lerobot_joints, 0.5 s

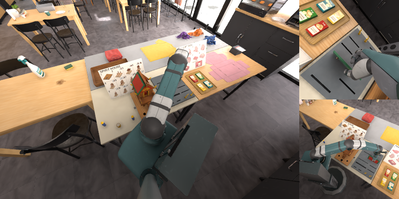R joints 74 65 56 60 127, 263 -649 139, 56 -21 -80, -75 28 -60, 14, tips 16 45 122, 23 73 97, 5 75 102. Torso joints 726. Base. Head -51 58. Camera -16 120 864, 34 -41 -85, -77 -63 0
{"j1.pos": 74.2, "j2.pos": 64.8, "j3.pos": 55.6, "j4.pos": 59.7, "j5.pos": 126.7, "grip.pos": 14, "thumb_x.pos": 16.3, "thumb_y.pos": 45.1, "thumb_z.pos": 122.5, "index_x.pos": 22.7, "index_y.pos": 72.9, "index_z.pos": 96.7, "middle_x.pos": 4.8, "middle_y.pos": 75.1, "middle_z.pos": 102.0, "t1.pos": 726.4, "forward.pos": 0.0, "left.pos": 0.0, "turn_left.pos": 0.0, "pan.pos": -50.7, "tilt.pos": 58.0}

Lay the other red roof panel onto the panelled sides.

{"j1.pos": 73.9, "j2.pos": 69.1, "j3.pos": 54.2, "j4.pos": 56.3, "j5.pos": 126.9, "grip.pos": 14, "thumb_x.pos": 16.4, "thumb_y.pos": 45.4, "thumb_z.pos": 123.4, "index_x.pos": 22.7, "index_y.pos": 72.9, "index_z.pos": 96.7, "middle_x.pos": 4.9, "middle_y.pos": 75.2, "middle_z.pos": 102.0, "t1.pos": 726.4, "forward.pos": 0.0, "left.pos": 0.0, "turn_left.pos": 0.0, "pan.pos": -50.7, "tilt.pos": 58.0}
